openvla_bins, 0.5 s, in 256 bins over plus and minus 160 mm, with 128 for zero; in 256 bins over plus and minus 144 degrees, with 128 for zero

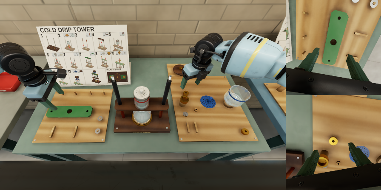R 229 -53 625, -1 57 82, 94 -28 21, 73. L -352 18 530, 0 57 83, 1 83 -57, 68. Base. Head 0 55. Camera 567, 0 -57 -82

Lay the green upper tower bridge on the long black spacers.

128 128 128 128 128 128 169 128 146 156 128 128 128 185 128 128 128 128 128
